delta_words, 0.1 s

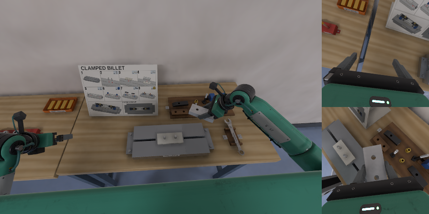R 210 552 396, -46 86 24, 45 0 89, 54. L -453 540 251, -7 86 51, 99 0 13, 110. Base. Head -4 52. Camera 1544, 0 79 61, 100 0 0

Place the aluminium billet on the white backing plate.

R left 56 up 1 near 31 ccw 10 tipleft 1 close 10 L right 0 tipaway 0 B500500500 E501500
